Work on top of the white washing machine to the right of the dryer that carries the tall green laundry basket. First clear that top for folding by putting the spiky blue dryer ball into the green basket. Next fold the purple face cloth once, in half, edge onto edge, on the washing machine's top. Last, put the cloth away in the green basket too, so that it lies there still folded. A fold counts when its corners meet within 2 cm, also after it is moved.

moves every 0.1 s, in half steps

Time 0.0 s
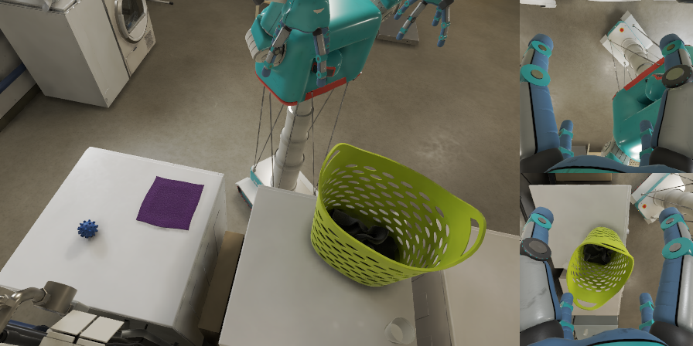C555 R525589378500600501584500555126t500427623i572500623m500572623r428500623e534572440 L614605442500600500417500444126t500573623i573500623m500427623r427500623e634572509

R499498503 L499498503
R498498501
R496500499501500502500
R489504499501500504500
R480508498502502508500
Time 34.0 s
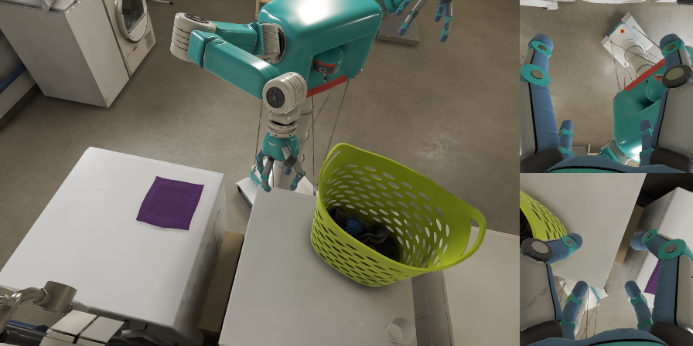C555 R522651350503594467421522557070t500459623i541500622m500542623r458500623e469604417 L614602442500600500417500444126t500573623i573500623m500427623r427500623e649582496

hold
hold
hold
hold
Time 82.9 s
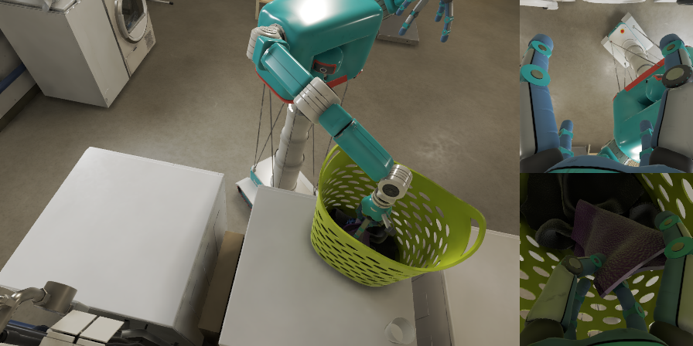C555 R596712354496600495420500561000t500490624i568500624m500504619r463500623e547633400 L614602442500600500417500444126t500573623i573500623m500427623r427500623e649582496

R466530524498500507500
R466528524497500509500
R468528523497498509500
R465528522498498507500
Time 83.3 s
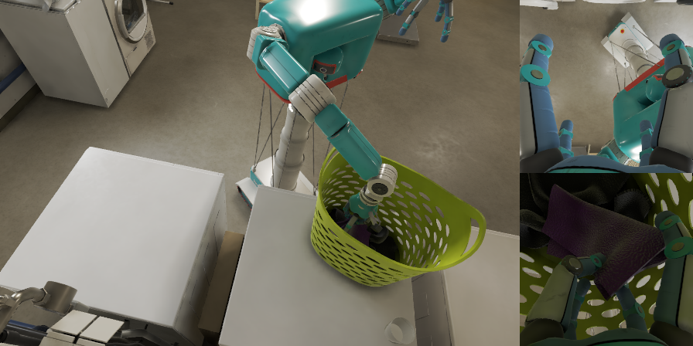C555 R589720359490599493420496560000t500490624i568500624m500504619r463500623e543630399 L614602442500600500417500444126t500573623i573500623m500427623r427500623e649582496

R468526523498500507500e478504490
R480514515
R494504506
hold
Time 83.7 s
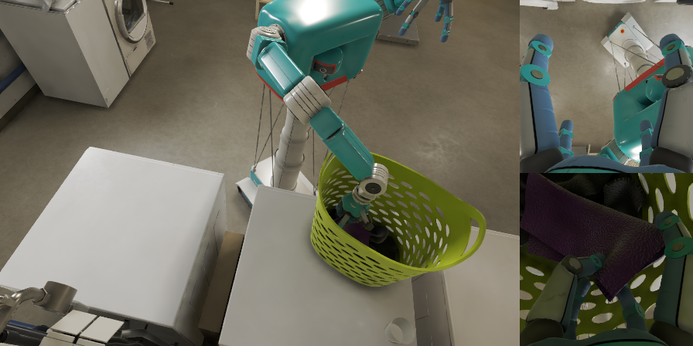C555 R585723361488599493421495560000t500490624i568500624m500504619r463500623e540631398 L614602442500600500417500444126t500573623i573500623m500427623r427500623e649583496

hold
hold
hold
R500498500
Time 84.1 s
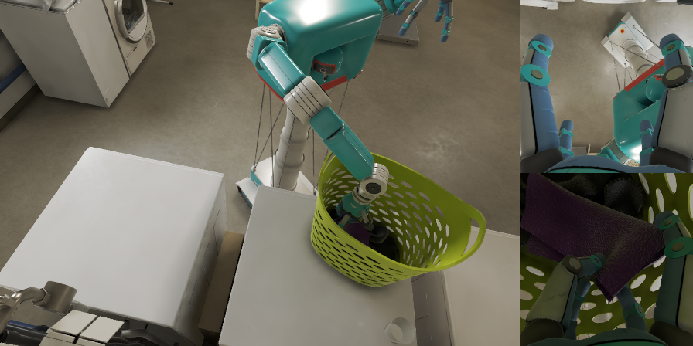C555 R585723361488599493420495560000t500490624i568500624m500504619r463500623e540631398 L614602442500600500417500444126t500573623i573500623m500427623r427500623e649583496

hold
hold
R498496501
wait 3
R506466494495500497500
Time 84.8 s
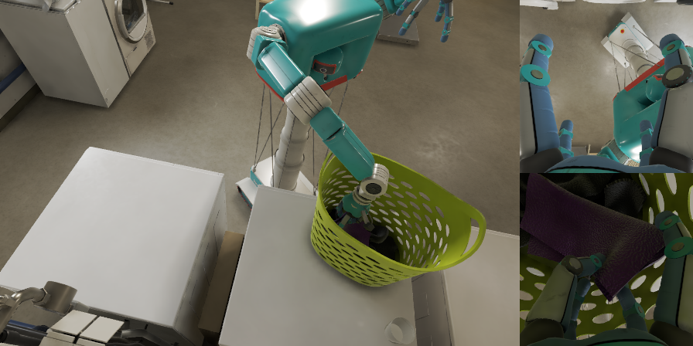C555 R585722360488599492420495560000t500490624i568500624m500504619r463500623e540631398 L614602442500600500417500444126t500573623i573500623m500427623r427500623e649583496

R517436486491502497500
R518424486489502497500
R518426486489502497500
R520426483488502496500
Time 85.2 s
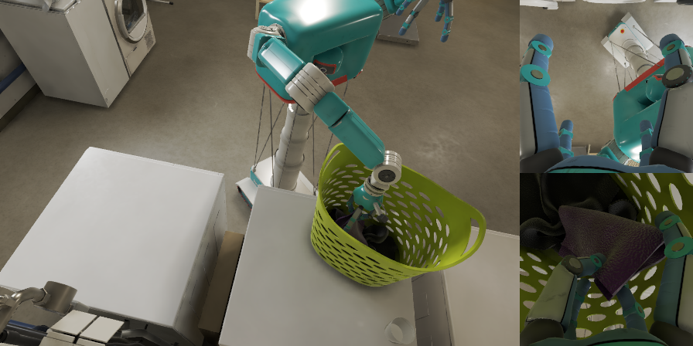C555 R590706356490598484421503562000t500490624i568500624m500504619r463500623e540622399 L614602442500600500417500444126t500573623i573500623m500427623r427500623e649583496

R524430477487502494500
R532440469486504490500
R540450462486506483500
R548460455485506480500
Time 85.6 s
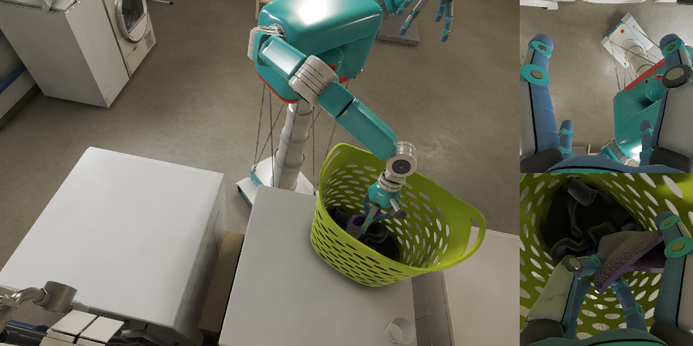C555 R598694348499597474425517563000t500490624i568500624m500504619r463500623e542618401 L614602442500600500417500444126t500573623i573500623m500427623r427500623e649583496

R551470450485506480500
R551478450485506480500
R549484450484506478500
R541504459483504480500
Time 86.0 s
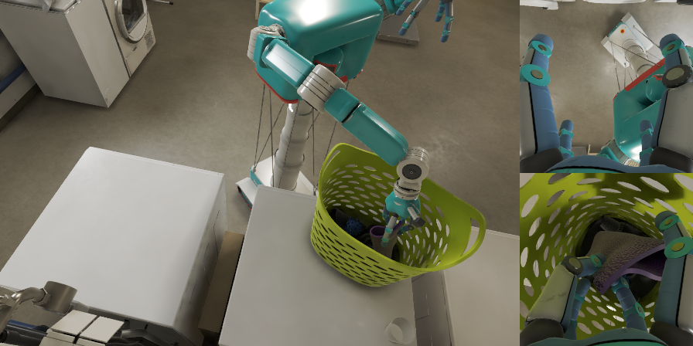C555 R609691336513592463432535564000t500490624i568500624m500504619r463500623e548625402 L614602442500600500417500444126t500573623i573500623m500427623r427500623e649583496

R534526468485502486500
R524538477486502490500
R518544486487500492500
R515546489489498493500
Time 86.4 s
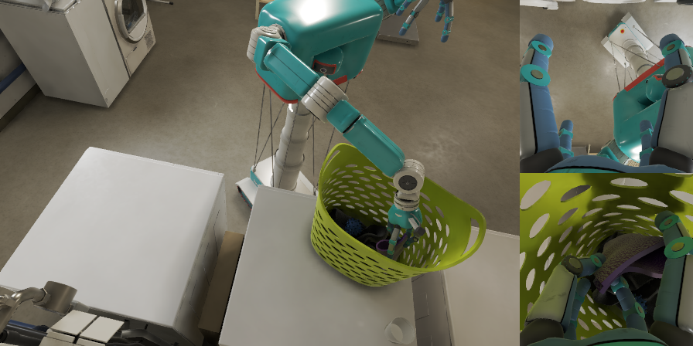C555 R615700331519587454435546560000t500490624i568500624m500504619r463500623e553634403 L614602442500600500417500444126t500573623i573500623m500427623r427500623e649583496

R513544489490500495500
R506526494
R502506499497500499500
hold
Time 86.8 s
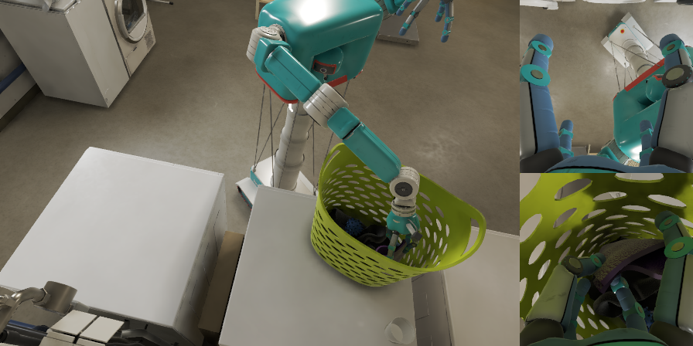C555 R616705330520585451436549559000t500490624i568500624m500504619r463500623e555640404 L614602442500600500417500444126t500573623i573500623m500427623r427500623e649583496

hold
hold
R499496503
hold
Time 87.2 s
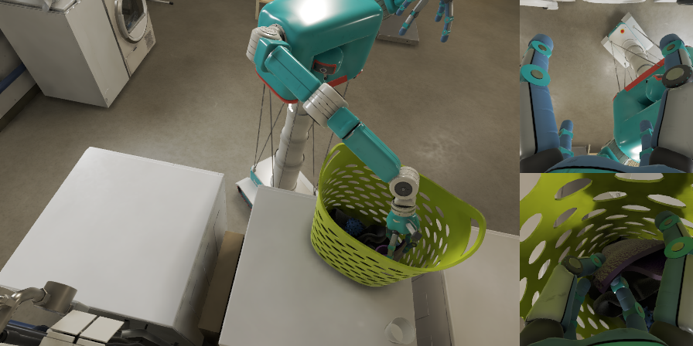C555 R616705330520585451436550558000t500490624i568500624m500504619r463500623e555640404 L614602442500600500417500444126t500573623i573500623m500427623r427500623e649583496

hold
hold
hold
hold
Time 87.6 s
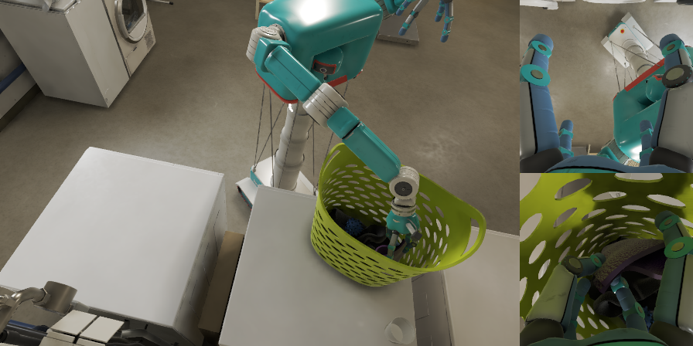C555 R616705330520585451436550558000t500490624i568500624m500504619r463500623e555640404 L614602442500600500417500444126t500573623i573500623m500427623r427500623e649583496

hold
hold
hold
hold
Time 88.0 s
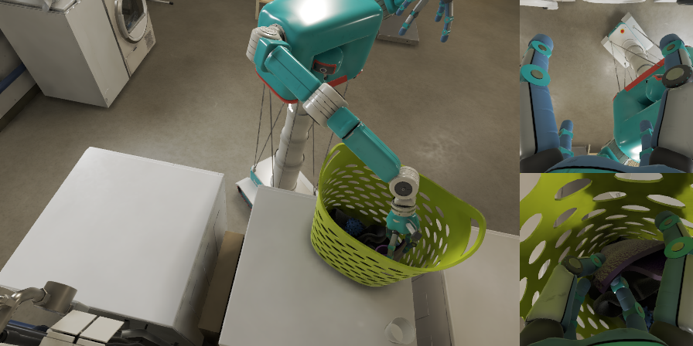C555 R616705330520585451436550558000t500490624i568500624m500504619r463500623e555640404 L614602442500600500417500444126t500573623i573500623m500427623r427500623e649583496

hold
hold
hold
hold
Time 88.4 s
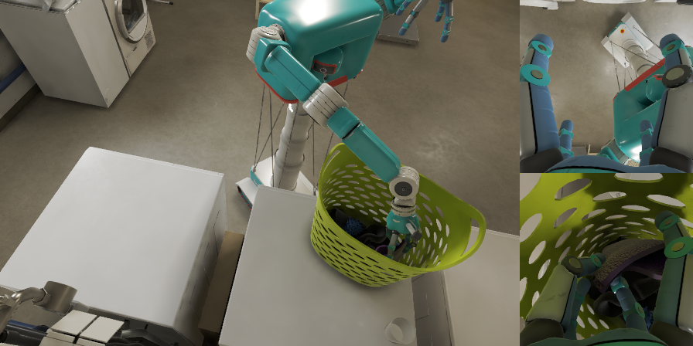C555 R616705330520585451436550558000t500490624i568500624m500504619r463500623e555640404 L614602442500600500417500444126t500573623i573500623m500427623r427500623e649583496

hold
hold
hold
hold
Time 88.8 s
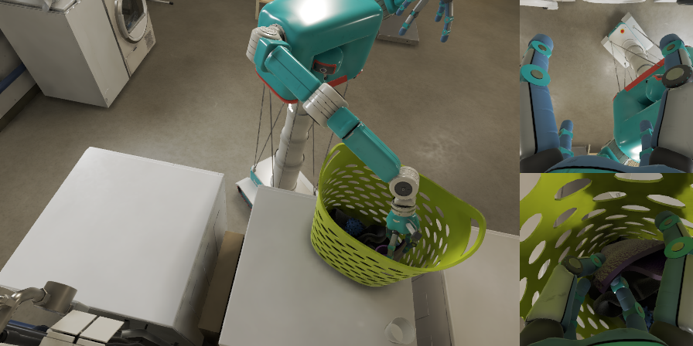C555 R616705330520585451436550558000t500490624i568500624m500504619r463500623e555640404 L614602442500600500417500444126t500573623i573500623m500427623r427500623e649583496

hold
hold
hold
hold
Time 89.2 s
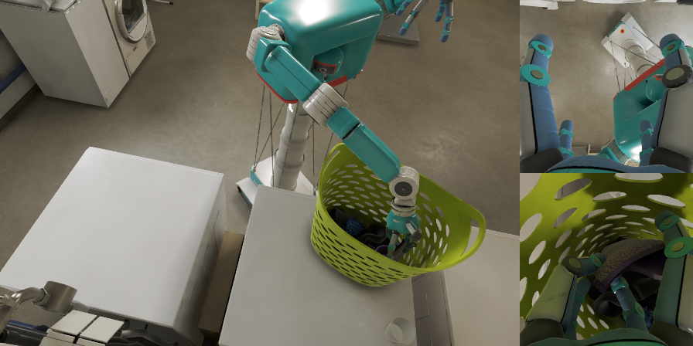C555 R616705330520585451436550558000t500490624i568500624m500504619r463500623e555640404 L614602442500600500417500444126t500573623i573500623m500427623r427500623e649583496

hold
hold
hold
hold
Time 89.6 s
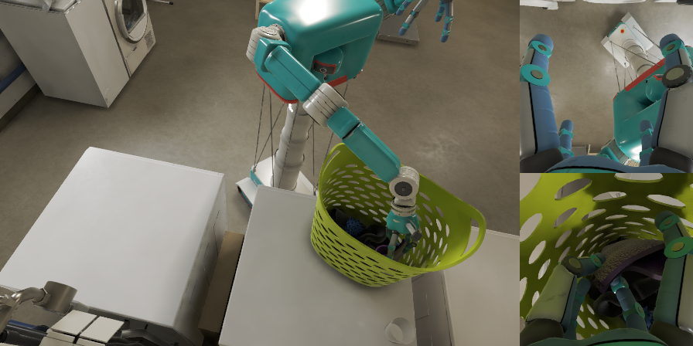C555 R616705330520585451436550558000t500490624i568500624m500504619r463500623e555640404 L614602442500600500417500444126t500573623i573500623m500427623r427500623e649583496

R487502511503500503500
R473510521507502508500
R468512525508502510500
R471512526508502510500
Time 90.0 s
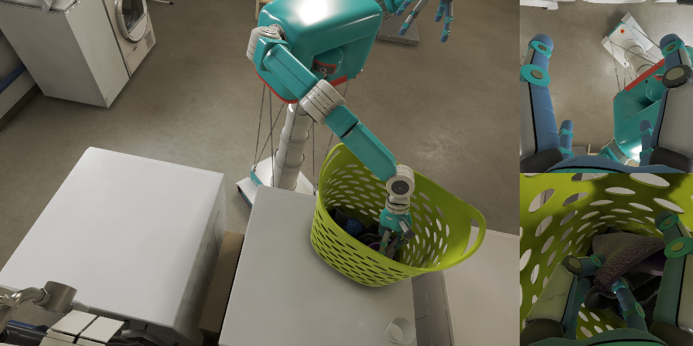C555 R612708333516587454434544561000t500490624i568500624m500504619r463500623e552636403 L614602442500600500417500444126t500573623i573500623m500427623r427500623e649583496

R471510526508502510500
R471512528508502510500
R471512526506502511500
R473512528506502511500
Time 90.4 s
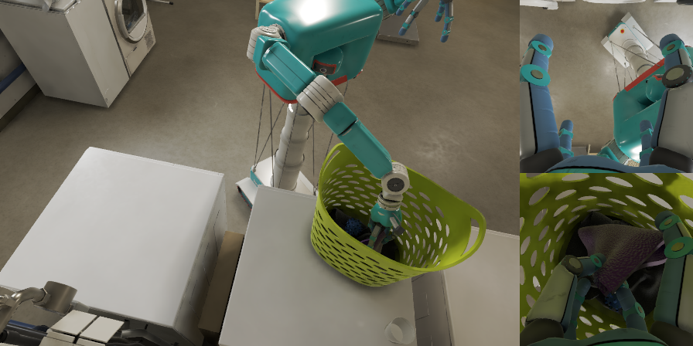C555 R605711340507591459431534564000t500490624i568500624m500504619r463500623e549632402 L614602442500600500417500444126t500573623i573500623m500427623r427500623e649583496

R473512528508502512500
R473514528508504512500
R476514529506504513500
R476512529506502513500
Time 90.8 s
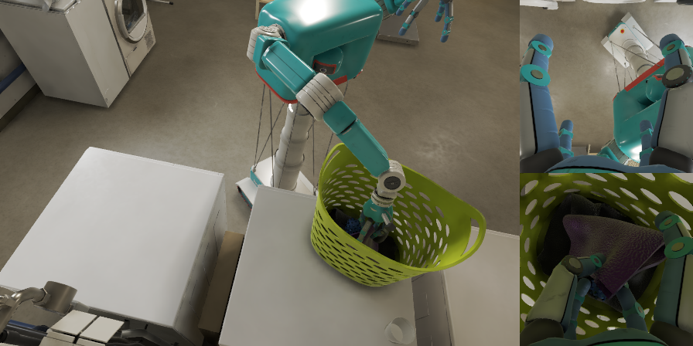C555 R599715346497593464430524567000t500490624i568500624m500504619r463500623e548630401 L614602442500600500417500444126t500573623i573500623m500427623r427500623e649583496

R476512529506500513500e491500497
R475512527506502511500e485506492
R477514526508502510500
R477512526508500510500
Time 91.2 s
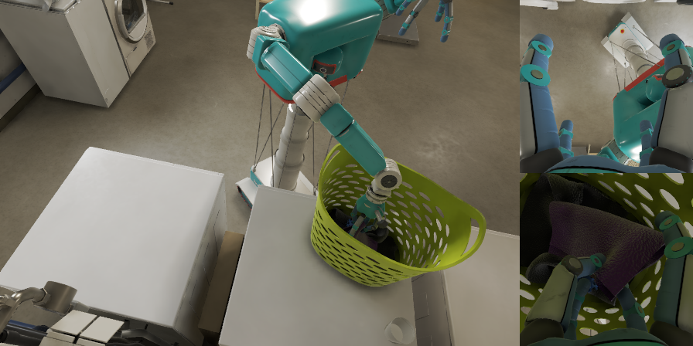C555 R594719352489594469429515569000t500490624i568500624m500504619r463500623e546631400 L614602442500600500417500444126t500573623i573500623m500427623r427500623e649582496

R479512526508500510500
R480512523508500510500
R480512523509500510500
R480512523509500510500
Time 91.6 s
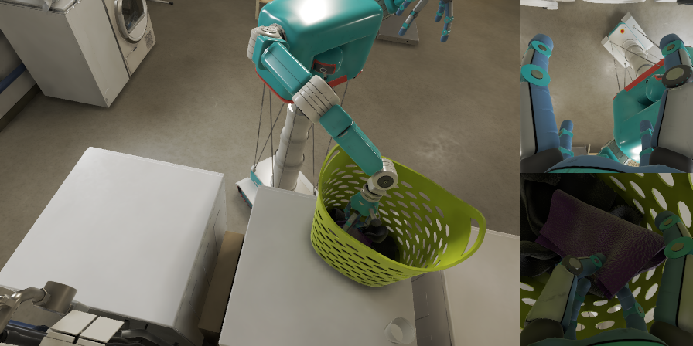C555 R590722357482595475428505570000t500490624i568500624m500504619r463500623e546632400 L614602442500600500417500444126t500573623i573500623m500427623r427500623e649582496

R483512525508500510500
R483512525507500508500
R490504514504500505500
R495498504
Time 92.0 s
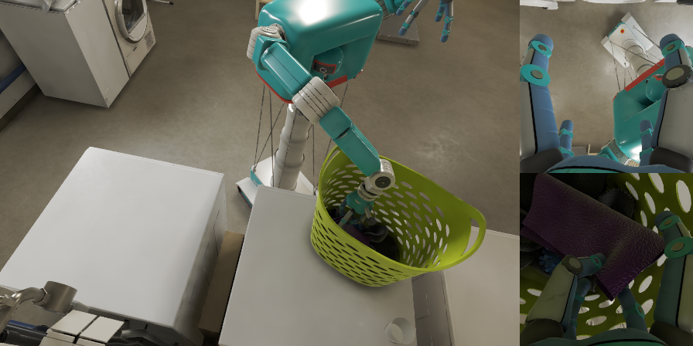C555 R587724361477595479428498570000t500490624i568500624m500504619r463500623e546633400 L614602442500600500417500444126t500573623i573500623m500427623r427500623e649582496

hold
hold
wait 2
R501498504503490503500
R504498507505480509500
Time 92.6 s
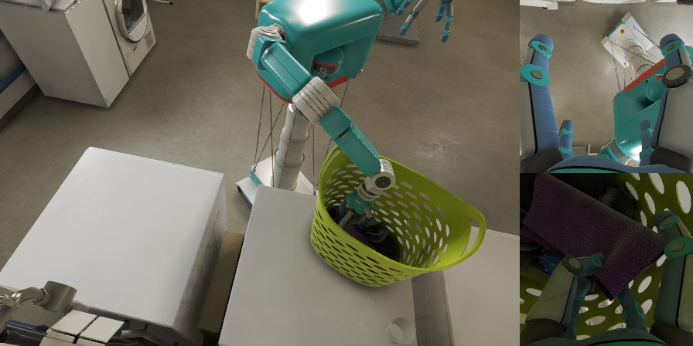C555 R587724361477595479427498569000t500490624i568500624m500504619r463500623e546633400 L614602442500600500417500444126t500573623i573500623m500427623r427500623e649582496

R506498511506478511500
R506498511505478509500
R506500511505476509500
R503500510506476511500
